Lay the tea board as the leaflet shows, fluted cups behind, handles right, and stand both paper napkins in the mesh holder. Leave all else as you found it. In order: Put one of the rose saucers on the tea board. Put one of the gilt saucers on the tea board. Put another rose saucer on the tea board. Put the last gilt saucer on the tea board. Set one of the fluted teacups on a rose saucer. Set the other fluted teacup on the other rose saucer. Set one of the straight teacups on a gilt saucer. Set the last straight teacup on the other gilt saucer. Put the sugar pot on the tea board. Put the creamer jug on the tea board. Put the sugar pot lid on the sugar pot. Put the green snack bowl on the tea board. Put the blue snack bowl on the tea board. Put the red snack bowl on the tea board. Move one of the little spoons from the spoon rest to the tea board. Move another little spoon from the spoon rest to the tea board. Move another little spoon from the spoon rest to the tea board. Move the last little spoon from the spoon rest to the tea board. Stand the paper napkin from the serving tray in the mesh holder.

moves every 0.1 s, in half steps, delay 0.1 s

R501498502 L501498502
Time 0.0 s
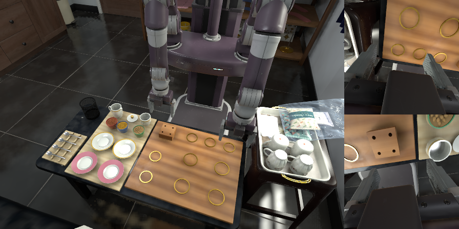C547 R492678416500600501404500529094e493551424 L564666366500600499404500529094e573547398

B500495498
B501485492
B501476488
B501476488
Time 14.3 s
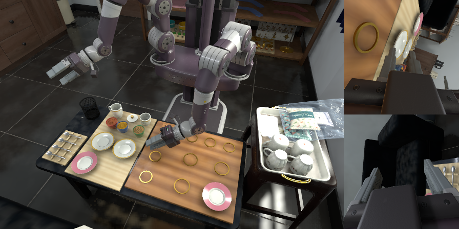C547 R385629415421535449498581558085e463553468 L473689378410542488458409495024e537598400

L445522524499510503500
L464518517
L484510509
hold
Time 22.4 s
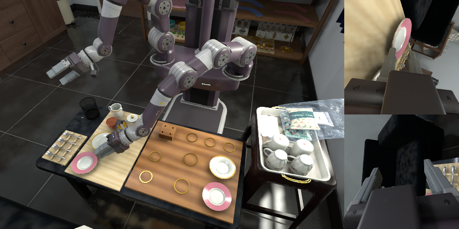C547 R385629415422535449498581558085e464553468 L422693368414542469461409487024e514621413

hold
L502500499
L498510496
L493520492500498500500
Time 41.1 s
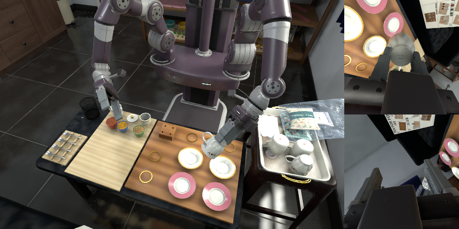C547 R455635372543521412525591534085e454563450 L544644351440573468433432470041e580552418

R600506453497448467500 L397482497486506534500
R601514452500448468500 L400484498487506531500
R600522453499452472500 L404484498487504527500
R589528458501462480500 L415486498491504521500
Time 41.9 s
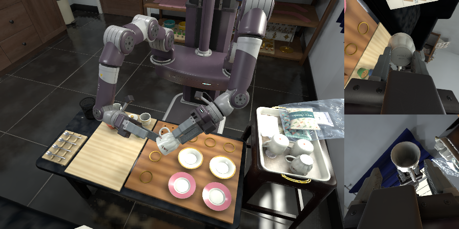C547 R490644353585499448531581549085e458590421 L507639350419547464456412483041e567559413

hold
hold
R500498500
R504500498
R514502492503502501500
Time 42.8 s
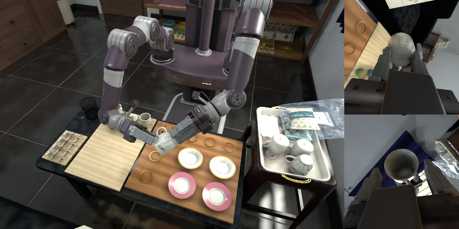C547 R496646349585501447531581551085e462591418 L506639350419547464457412483041e567559413

R521498489
R515498494
hold
hold
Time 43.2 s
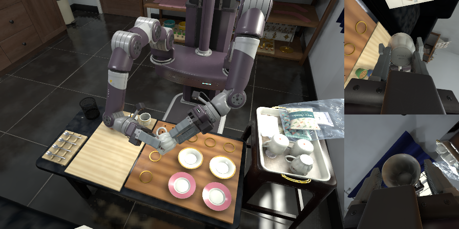C547 R500646347585501447531581551085e464591417 L506639350419547464457412483041e567559413

R501498502500500500469
hold
hold
R501498502 L499496503499500503500
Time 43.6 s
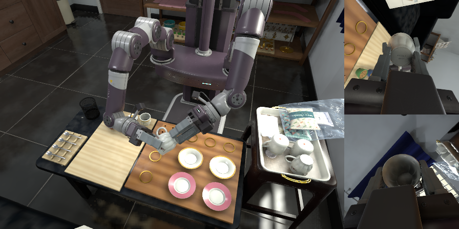C547 R500646347585501447531580551067e464591417 L506639350419547464456412483041e567559413

hold
hold
hold
L500498500501502502517
hold
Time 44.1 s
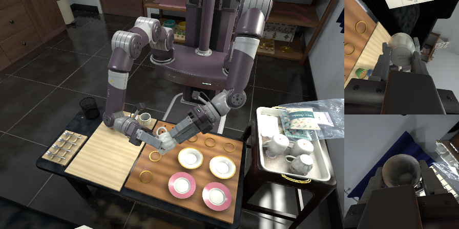C547 R500646347585501447531581551067e464591417 L506639350419547464457412483041e567560413

L500498500498500501500
hold
L511494506500500500500
L533488512
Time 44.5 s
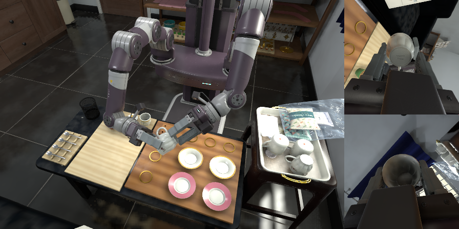C547 R500646347585501447531580551067e464591417 L506639350419546464457411483058e567559414

R507502497495500504500 L561490512502500495500
R520512492489500511500 L589504507505500487500
R540524486477498524500 L608516501507498480500
R554536480463498541500 L616522498508498473500
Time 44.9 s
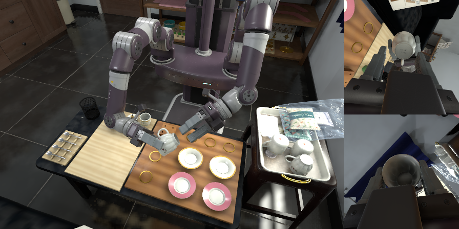C547 R503648345585503447526585546067e467593416 L521639351422552465452415481058e575556416

R558540478454494551500 L618524497511498468500
R556542477451492555500 L618526497512498465500
R554540478448488558500 L620526499513498462500
R551538482448486558500 L623526500514498460500
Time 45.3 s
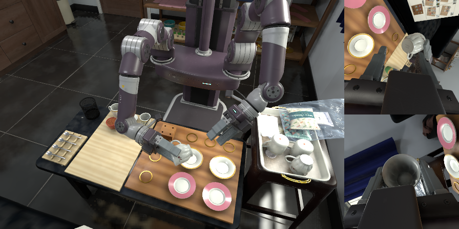C547 R513656341584515449494598520067e473594414 L543643350434568468437426476058e581554417

R549536482448482558500 L625526499514498460500
R547534483450480557500 L622524498516498459500
R545532484451476555500 L622524498516498459500
R543532485451472555500 L623522500513498458500
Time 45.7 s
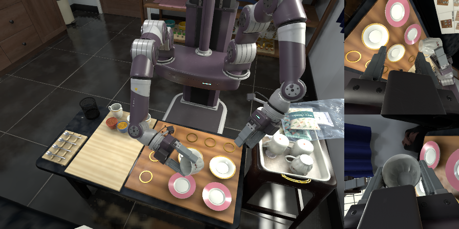C547 R524665336581532451454587480067e481596412 L569649349455586475420449469058e586553415

R545534484453470554500 L623522500514498460500
R545536484455468553500 L623520500515498462500
R549538482455464553500 L625520499513498462500
R552540479454462551500 L623522500512498465500
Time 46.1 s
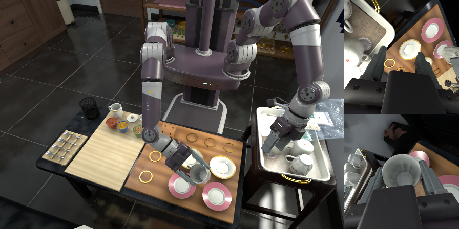C547 R534672332576547456435550443067e489599410 L595653348481597483410476465058e592555411

R554542478458464545500 L617522500509498470500
R554542480466468540500 L608522499506500478500
R547536483476478527500 L586518500503500486500
R535526486488490513500 L560514499
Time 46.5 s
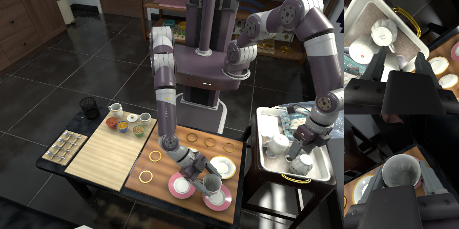C547 R545682327569560460445508417067e498608408 L619658348500599489407496463058e599560406

R522516491 L537508500
hold
hold
R499498503
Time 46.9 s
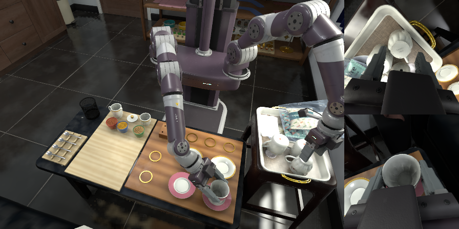C547 R551686325568562460448501414067e501615407 L628661347503599490407499463058e603563404

hold
hold
hold
R497496503
hold
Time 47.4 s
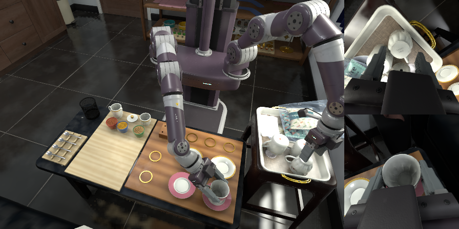C547 R551686325568562460448501414067e501615407 L628661347503599490407499463058e603563404

hold
hold
R499506503497498499500 L497510503502500499500
R500516504495498498500 L498524505502498499500
R502518504497500497500 L500528504
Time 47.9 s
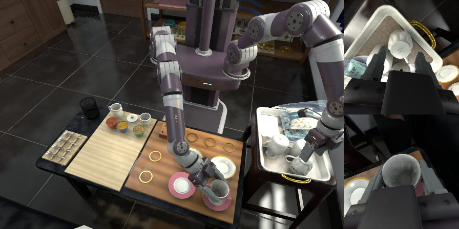C547 R550687325568562460449501414067e501615407 L628662347503599490407499463058e603563404

R501512502 L502524504499500498500
R499506503 L499520503
R499502503499500498515 L499518503500500500472
R499498503
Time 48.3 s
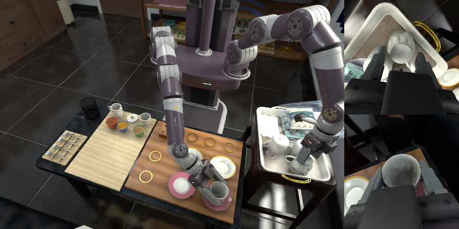C547 R551690325569560459449500414067e501618407 L628668348504599491407500463058e604567401

R499498503500500500500
L498500501
hold
hold
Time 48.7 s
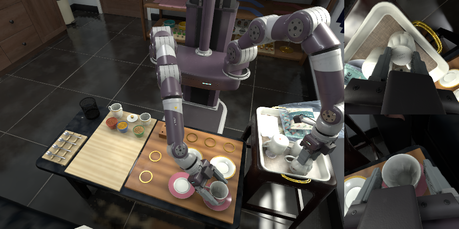C547 R551690326569560459449500414082e501618407 L628669348504600491407500463041e604567401

R499496503 L498496501
R491480506 L498478501
R483462511 L496454502
R474446517501502497500 L483430505497500503500
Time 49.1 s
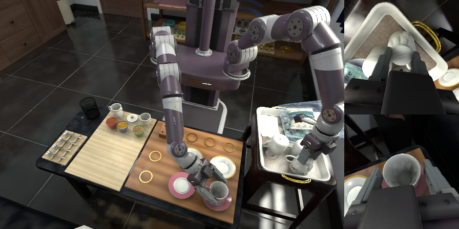C547 R550688326569560459449500414082e501617407 L628666347504600491407500463041e603566402

R469442524506506493505 L462422507496502506500
R458440534520514479500 L435430509496504510500
R450442542531524466497 L410444513492506516500
R447444545540528460500 L394458515488508524500
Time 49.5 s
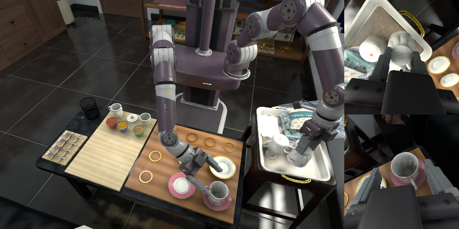C547 R541675333572555458441518421087e494599410 L615651350497599486407492465041e596555411

R451448544543528457500 L388466517485510532500
R458456539546528453507 L386474516484512535500
R463460532548526453500 L384476517482512535500
R465462530549524452500 L384476517479512534500
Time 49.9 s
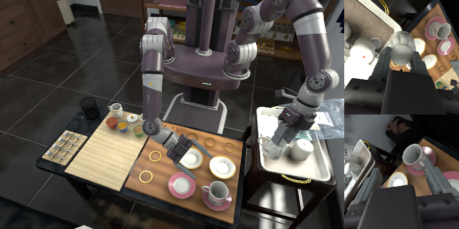C547 R532666341580544458439560447084e486591414 L592645353473594477409468474041e591550420

R463462532551522451500 L384476517479512534500
R463460532551520451500 L384476517480512536500
R462460533553518450500 L384476517478510537500
R460460534555514450500 L385474519478510535500
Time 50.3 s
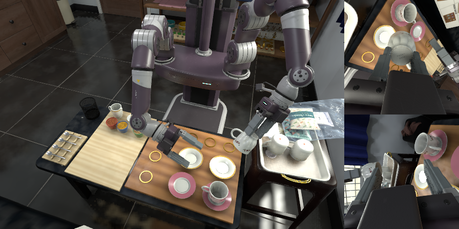C547 R524658347586530458461591485084e479588416 L567641357449580467419443488041e586548426

R460460536556512451500 L387474520479510532500
R460458536555510454500 L389474519480510530500
R457456537556506451500 L387474520480508530500
R452454541556504451500 L387474520481508527500
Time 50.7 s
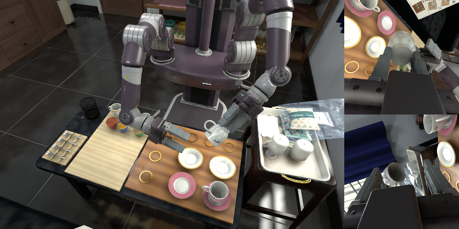C547 R517651354590517459491597521084e474586417 L546637360433564461431428500041e582549429

R450454542555502456500 L394476520484506524500
R450452542547500461500 L400478519487504521500
R456458540535498470500 L412482518491504515500
R465466531520498481500 L434486514
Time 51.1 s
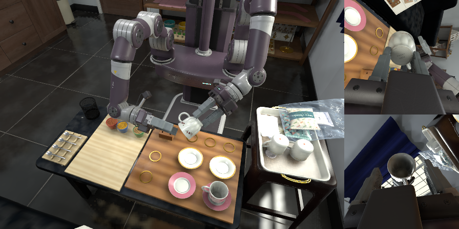C547 R506641363592503461521580556084e465582422 L522632365423547458444418511041e576551432

R475476523508498493500 L457492511497502503500
R487488512 L479494506
R496494506
hold
